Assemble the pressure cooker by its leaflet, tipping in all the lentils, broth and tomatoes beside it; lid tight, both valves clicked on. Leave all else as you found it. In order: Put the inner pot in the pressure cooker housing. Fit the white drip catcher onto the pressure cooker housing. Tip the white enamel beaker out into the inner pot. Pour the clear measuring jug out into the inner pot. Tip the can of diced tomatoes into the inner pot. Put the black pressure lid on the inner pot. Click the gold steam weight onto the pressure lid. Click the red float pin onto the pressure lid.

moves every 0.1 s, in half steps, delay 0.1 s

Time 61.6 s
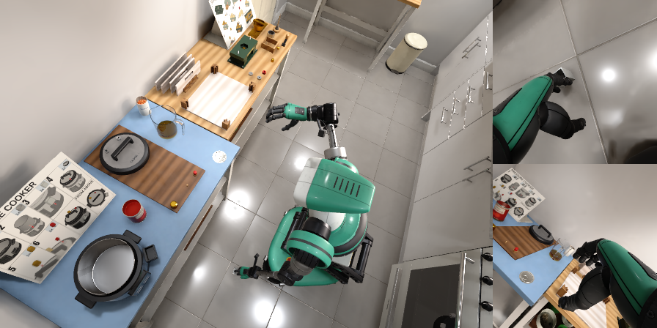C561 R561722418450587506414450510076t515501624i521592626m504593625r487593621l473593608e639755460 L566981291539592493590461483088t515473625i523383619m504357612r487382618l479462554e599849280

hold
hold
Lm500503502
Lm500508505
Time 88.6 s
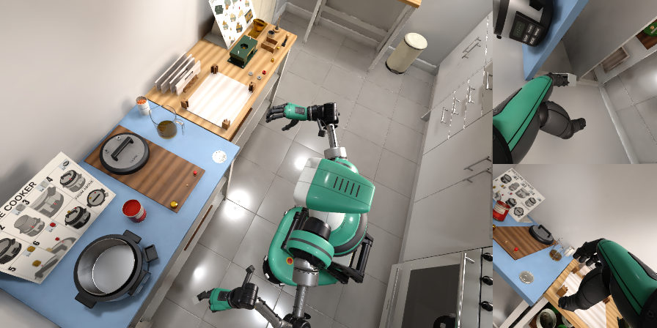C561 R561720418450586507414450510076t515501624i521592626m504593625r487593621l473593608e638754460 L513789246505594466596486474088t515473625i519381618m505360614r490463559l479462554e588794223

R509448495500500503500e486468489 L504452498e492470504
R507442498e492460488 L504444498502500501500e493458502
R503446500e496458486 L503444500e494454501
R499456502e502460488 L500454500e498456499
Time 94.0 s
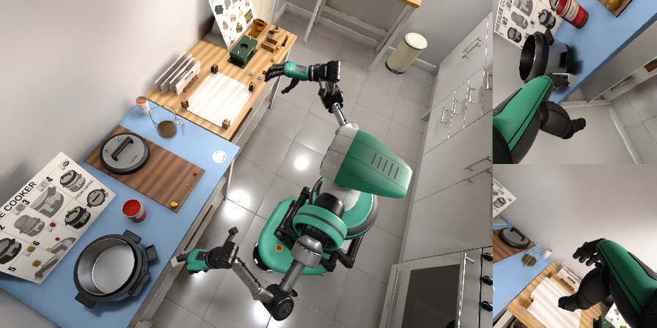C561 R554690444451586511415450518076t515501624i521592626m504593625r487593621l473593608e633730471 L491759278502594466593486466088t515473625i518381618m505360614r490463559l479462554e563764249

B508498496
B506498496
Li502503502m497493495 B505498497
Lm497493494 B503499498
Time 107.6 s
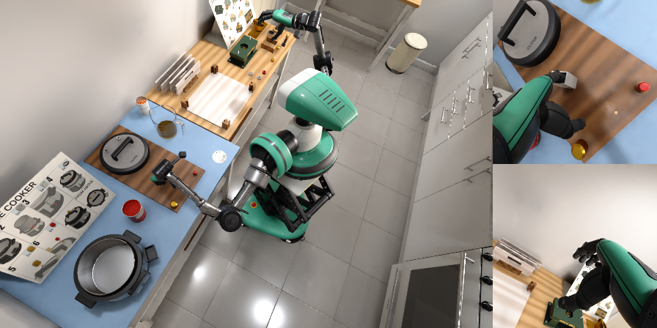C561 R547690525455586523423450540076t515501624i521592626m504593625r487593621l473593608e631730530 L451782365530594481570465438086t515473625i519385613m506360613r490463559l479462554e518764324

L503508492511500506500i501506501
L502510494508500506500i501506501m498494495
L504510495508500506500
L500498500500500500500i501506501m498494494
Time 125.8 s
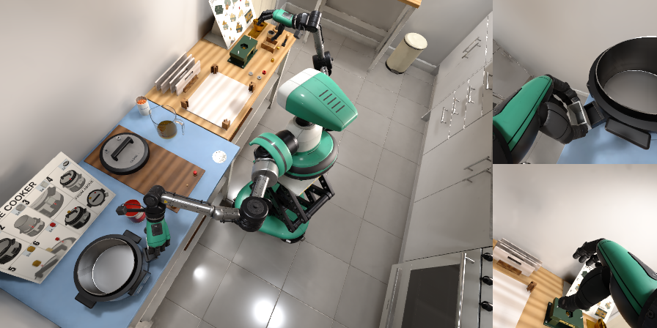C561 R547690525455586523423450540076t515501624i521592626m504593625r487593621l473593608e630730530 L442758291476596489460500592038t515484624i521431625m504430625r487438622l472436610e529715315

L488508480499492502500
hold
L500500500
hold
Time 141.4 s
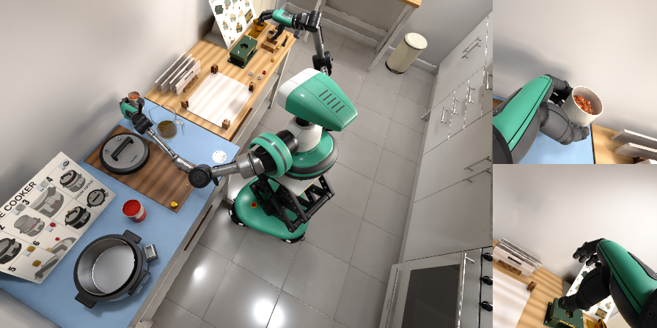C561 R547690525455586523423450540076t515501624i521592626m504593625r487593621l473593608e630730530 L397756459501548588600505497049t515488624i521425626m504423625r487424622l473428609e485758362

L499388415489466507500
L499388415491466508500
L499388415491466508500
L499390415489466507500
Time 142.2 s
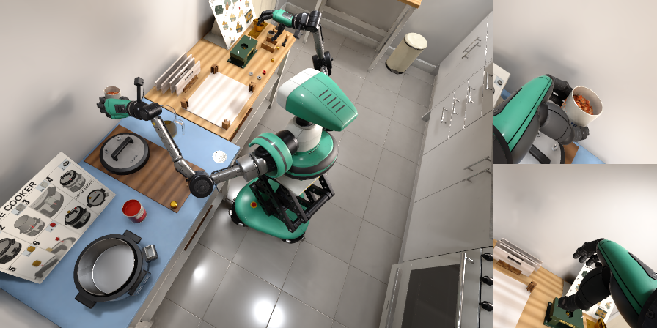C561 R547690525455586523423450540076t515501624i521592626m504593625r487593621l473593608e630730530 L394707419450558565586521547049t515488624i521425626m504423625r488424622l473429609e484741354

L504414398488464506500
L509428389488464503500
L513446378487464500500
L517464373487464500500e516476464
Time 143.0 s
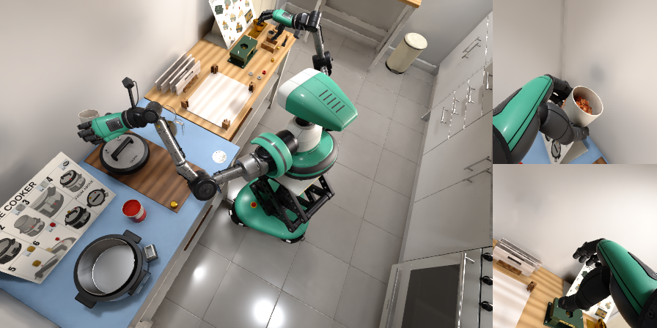C561 R547690525455586523423450540076t515501624i521592626m504593625r487593621l473593608e630730530 L398689369427564523554534577049t515488624i521425626m504423625r488424622l473429609e491732341

L528506372488466496500
L531514371487466494500
L535524377488466493500
L538536379491466493500e563478450
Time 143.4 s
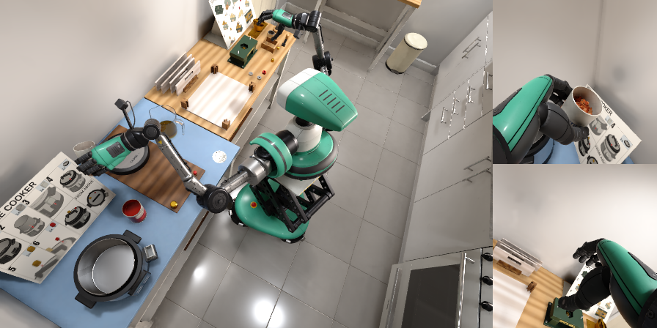C561 R547690525455586523423450540076t515501624i521592626m504593625r487593621l473593608e630730530 L403692340426568498535540585049t515488624i521425626m504423625r488424622l473429609e505726327

L539552388492464491500e562484457
L542562393492464488500e560488463
L543570398493466487500
L543572401493466487500
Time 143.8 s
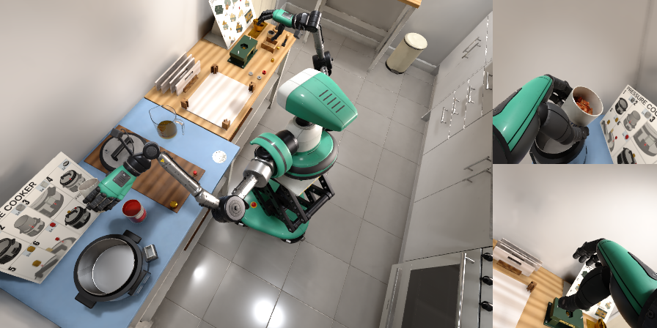C561 R547690525455586523423450540076t515501624i521592626m504593625r487593621l473593608e630730530 L413706312436572473513545589049t515488624i521425626m504423625r488424622l473429609e518723319

L545574402493466487500
L545574402494464488500
L543576401494464488500
L542574403492466488500
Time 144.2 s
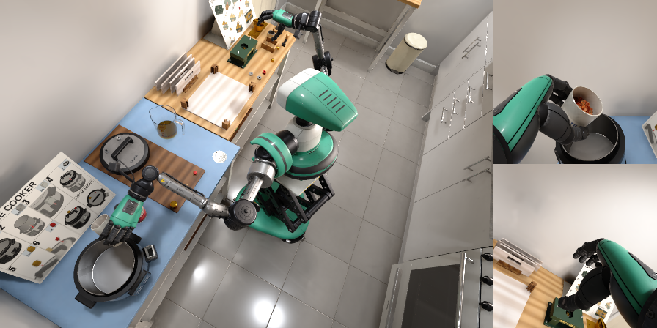C561 R547690525455586523423450540076t515501624i521592626m504593625r487593621l473593608e630730530 L422723290452575455494549587049t515488624i521425626m504423625r488424622l473429609e525722315

L538568410493468489500
L535560421496472489500
L527546440496478492500
L518530461497486495500
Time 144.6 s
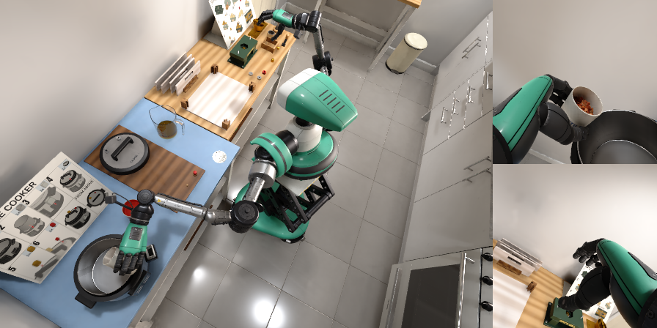C561 R547690525455586523423450540076t515501624i521592626m504593625r487593621l473593608e630730530 L430737272468576443480553582049t515488624i521425626m504423625r488424622l473429609e526723315

L509514482498492496500
hold
hold
hold
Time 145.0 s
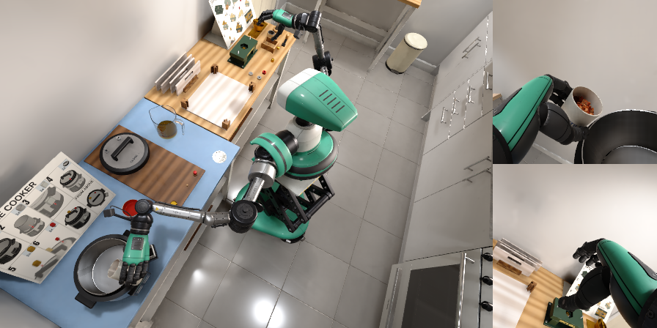C561 R547690525455586523423450540076t515501624i521592626m504593625r487593621l473593608e630730530 L431739269471576441478554581049t515488624i521425626m504423625r488424622l473429609e526723315

hold
L500498500
hold
hold
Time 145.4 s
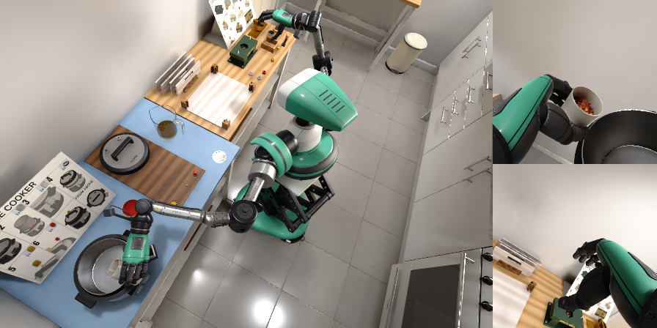C561 R547690525455586523423450540076t515501624i521592626m504593625r487593621l473593608e630730530 L431739269471576441478554581049t515488624i521425626m504423625r488424622l473429609e525723315

hold
hold
hold
hold
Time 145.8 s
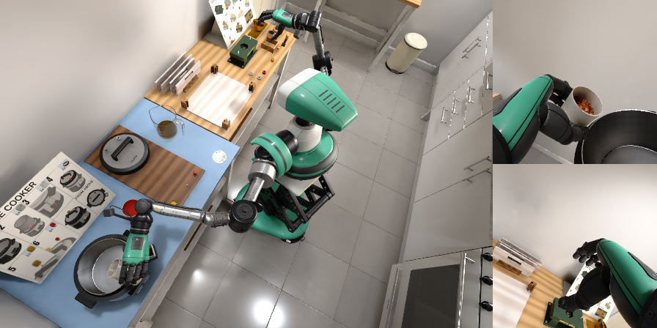C561 R547690525455586523423450540076t515501624i521592626m504593625r487593621l473593608e630730530 L431739269471576441478554581049t515488624i521425626m504423625r488424622l473429609e525723315

L499500502498500493500
L499502502496500486500
L498506503493500477500
L493510505491500470500
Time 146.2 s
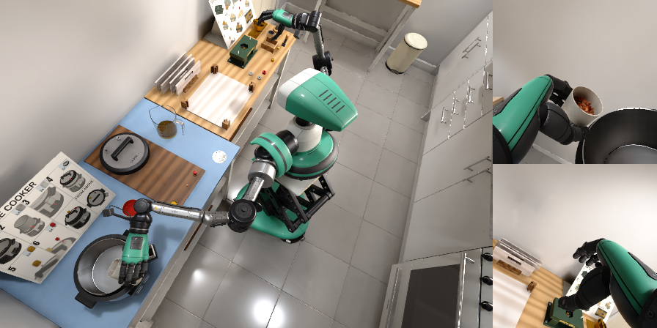C561 R547690525455586523423450540076t515501624i521592626m504593625r487593621l473593608e630730530 L431740269479576439483559579049t515488624i521425626m504423625r488424622l473429609e523722316

L491510505489500463500
L491506505488500460500
L488504506487500462500
L484502508487500462500
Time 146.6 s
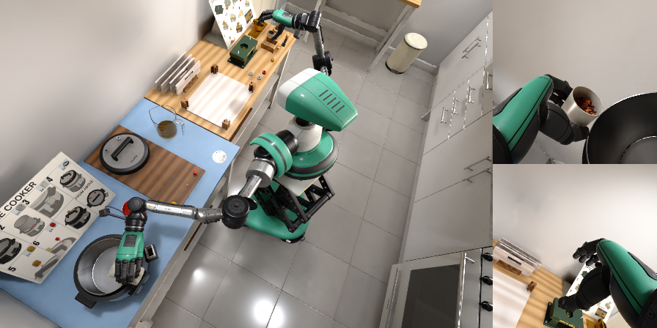C561 R547690525455586523423450540076t515501624i521592626m504593625r487593621l473593608e630730530 L430742270500573432501568573049t515488624i521425626m504423625r488424622l473429609e516721320

L482498506488500460500
L482496506488500460500
L482494506487500462500
L481494508487500462500
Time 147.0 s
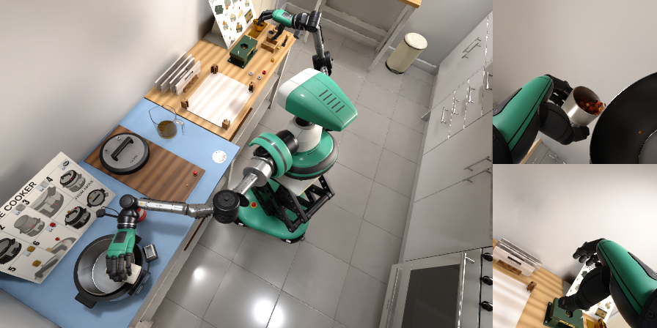C561 R547690525455586523423450540076t515501624i521592626m504593625r487593621l473593608e630730530 L427741271521563426522571567049t516488624i521425626m504423625r488424622l473429609e508723325

L481492508487500462500
L482492506487500462500
L482488506488500460500
L479484507488500460500
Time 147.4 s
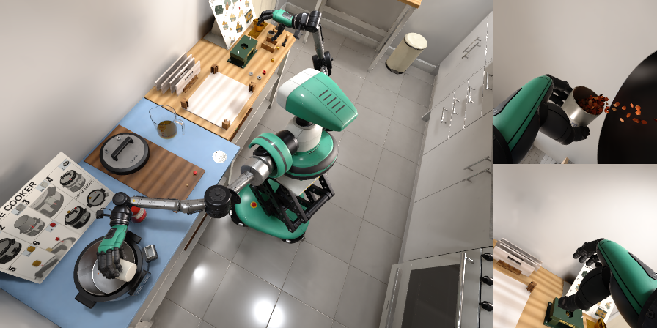C561 R547690525455586523423450540076t515501624i521592626m504593625r487593621l473593608e630730530 L424740272536550421540568561049t516488624i521425626m504423625r488424622l473429609e501727330

L479482507487500462500
L479480507489502463500
L482478506490502464500
L483480505489500466500
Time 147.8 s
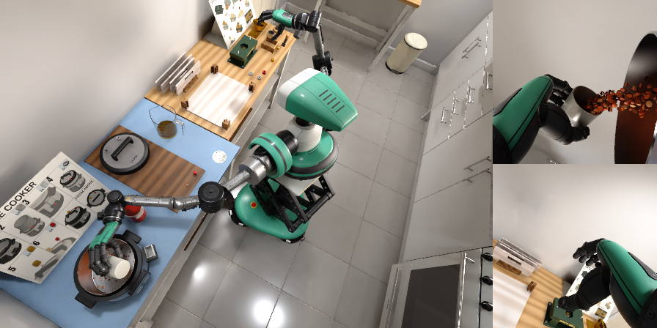C561 R547690525455586523423450540076t515501624i521592626m504593625r487593621l473593608e630730530 L419734274549528417560557555049t516488624i521425626m504423625r488424622l473429609e496732335

L488484503491500473500
L492490504494500482500
L496494502496502492500
hold
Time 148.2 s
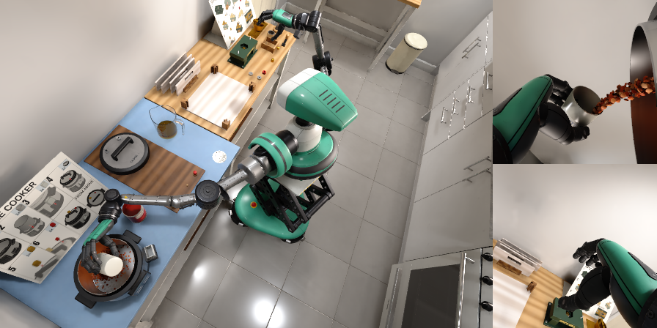C561 R547690525455586523423450540076t515501624i521592626m504593625r487593621l473593608e630730530 L417732274552517416568551552049t516488624i521425626m504423625r488424622l473429609e494735337

hold
hold
L500498500
hold
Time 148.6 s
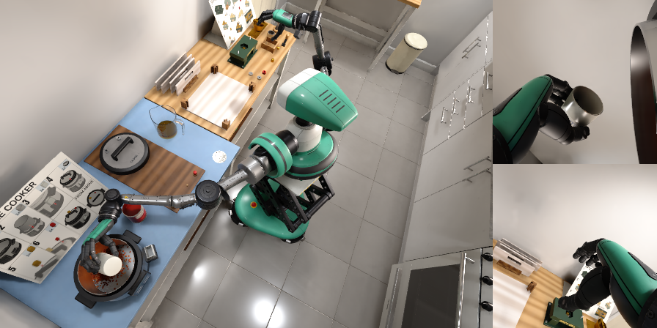C561 R547690525455586523423450540076t515501624i521592626m504593625r487593621l473593608e630730530 L417731274552516416569551552049t516488624i521425626m504423625r488424622l473429609e494735337

hold
hold
L506504499504500508500
L511510496505498519500
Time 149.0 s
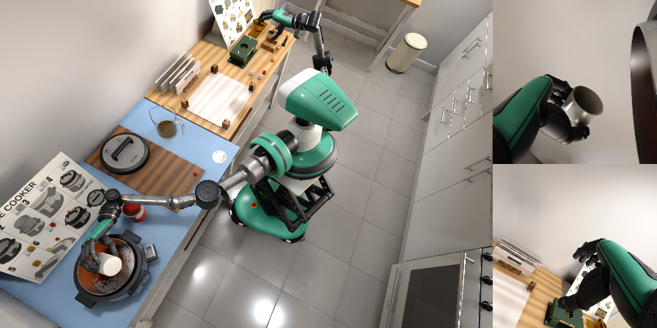C561 R547690525455586523423450540076t515501624i521592626m504593625r487593621l473593608e630730530 L417732274552517416568551552049t516488624i521425626m504423625r488424622l473429609e494734337

L518516494508498532500
L523522493513500544500
L530522491518500558500
L537522489522500566500
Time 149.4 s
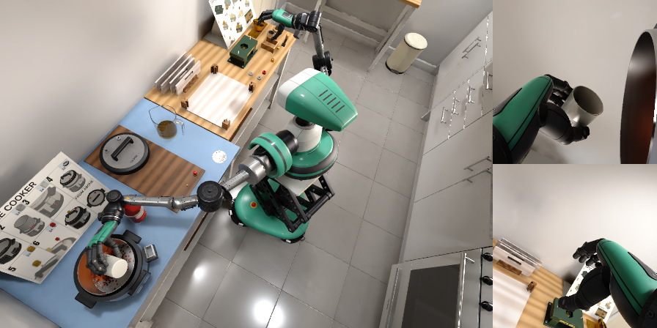C561 R547690525455586523423450540076t515501624i521592626m504593625r487593621l473593608e630730530 L421737273544537418553563557049t516488624i521425626m504423625r488424622l473429609e499728332

L539518490522500572500
L539512490523500574500
L536504490523498574500
L534498489524498573500e565496460
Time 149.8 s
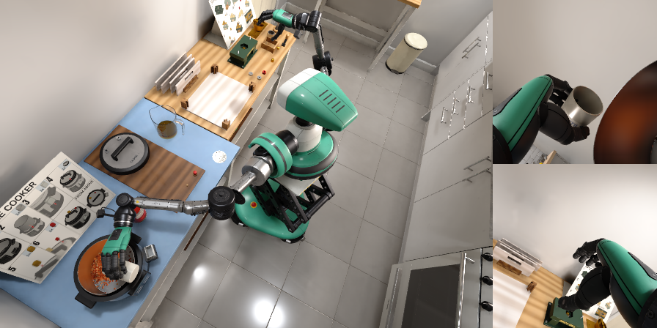C561 R547690525455586523423450540076t515501624i521592626m504593625r487593621l473593608e630730530 L429742271511569428511571570049t516488624i521425626m504423625r488424622l473429609e512720322

L527490491522500572500
L518478497522500566500
L506440512521506547500
L494408533519516528500
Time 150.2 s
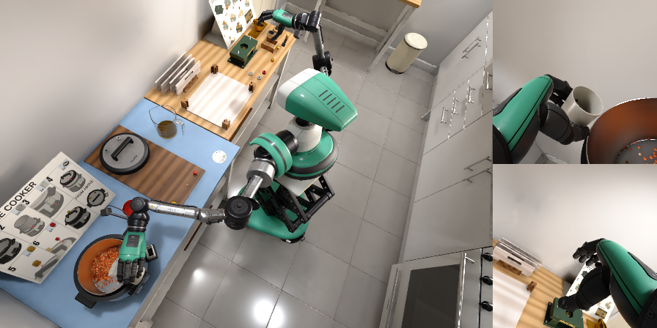C561 R547690525455586523423450540076t515501624i521592626m504593625r487593621l473593608e630730530 L431736271475577441483556581049t516488624i521425626m504423625r488424622l473429609e524721316

L479422571523534513500
L467456602526550506500
L459482616527556504500
L456494616527556504500
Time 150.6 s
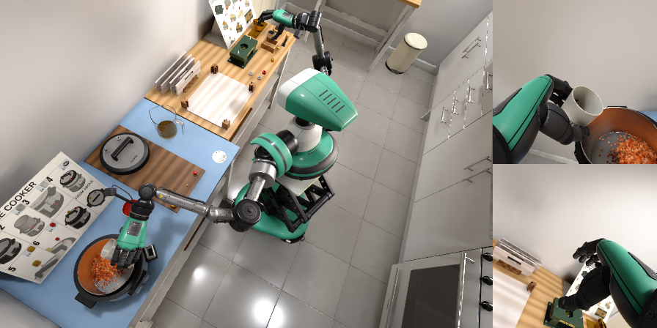C561 R547690525455586523423450540076t515501624i521592626m504593625r487593621l473593608e630730530 L426725288457583464503541591049t516488624i521425626m504423625r488424622l473429609e528722314

L456500616529558505500
L455500617530558504500
L455500617530558504500
L455502617529558505500
